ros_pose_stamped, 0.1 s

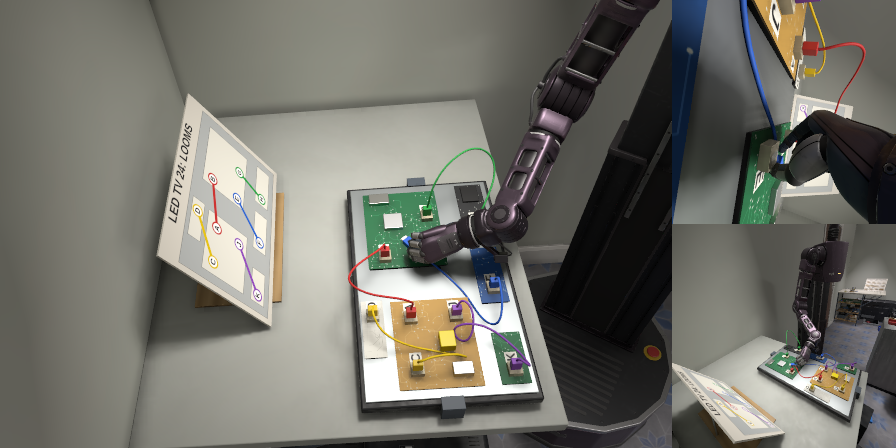R 362 -377 59, -22 -73 -65, 95 -32 3, 8, tips 12 25 104, 13 54 105, 6 37 62, -8 34 56, -18 33 50. Base. Camera 1019 -71 1040, -50 -38 -78, -55 83 -6
pose: {position: {x: 0.3616, y: -0.3772, z: 0.0594}, orientation: {x: 0.742, y: 0.523, z: -0.331, w: 0.256}}
gripper: {position: 0.0082}
thumb: {thumb_x: 0.0123, thumb_y: 0.0246, thumb_z: 0.1042}
index: {index_x: 0.0126, index_y: 0.0540, index_z: 0.1052}
middle: {middle_x: 0.0055, middle_y: 0.0368, middle_z: 0.0623}
ring: {ring_x: -0.0084, ring_y: 0.0337, ring_z: 0.0557}
little: {little_x: -0.0177, little_y: 0.0333, little_z: 0.0497}
base: {forward: 0.0000, left: 0.0000, turn_left: 0.000}

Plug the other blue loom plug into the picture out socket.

pose: {position: {x: 0.3616, y: -0.3771, z: 0.0593}, orientation: {x: 0.742, y: 0.523, z: -0.332, w: 0.255}}
gripper: {position: 0.0045}
thumb: {thumb_x: 0.0123, thumb_y: 0.0287, thumb_z: 0.1042}
index: {index_x: 0.0126, index_y: 0.0490, index_z: 0.1052}
middle: {middle_x: 0.0055, middle_y: 0.0366, middle_z: 0.0618}
little: {little_x: -0.0174, little_y: 0.0333, little_z: 0.0498}
